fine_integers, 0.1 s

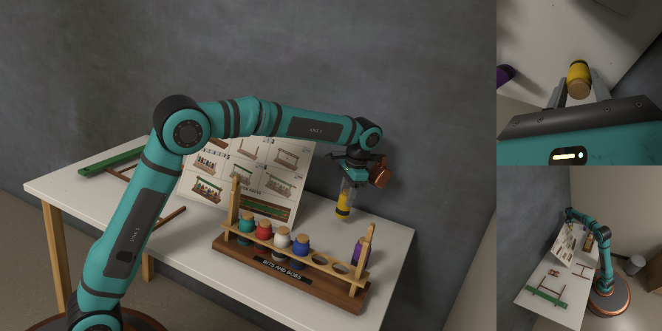R 700 -440 103, 0 3 -100, 74 68 1, 43. Camera -428 -718 735, 78 45 -44, 54 -84 10
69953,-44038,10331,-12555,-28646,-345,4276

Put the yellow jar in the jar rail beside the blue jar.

66640,-45458,11062,-9481,-29768,-330,3279
